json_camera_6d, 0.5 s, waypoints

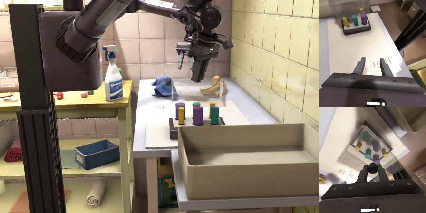R 132 -102 1210, -17 88 44, -67 22 -71, 29. L 115 -175 1547, -22 90 -38, -93 -8 35, 43. Base. Camera 457, -2 -96 -28
{"right": {"position": [0.132, -0.102, 1.210], "rotation": [0.722, 0.415, -0.554, -0.670, 0.219, -0.710], "gripper": 0.029}, "left": {"position": [0.115, -0.175, 1.547], "rotation": [-0.283, -0.430, -0.858, -0.934, -0.081, 0.349], "gripper": 0.043}, "base": [0.000, 0.000, 0.000]}

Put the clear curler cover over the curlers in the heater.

{"right": {"position": [0.132, -0.073, 1.219], "rotation": [0.723, 0.415, -0.553, -0.670, 0.224, -0.708], "gripper": 0.023}, "left": {"position": [0.115, -0.175, 1.547], "rotation": [-0.283, -0.429, -0.858, -0.934, -0.081, 0.349], "gripper": 0.043}, "base": [0.000, 0.000, 0.000]}
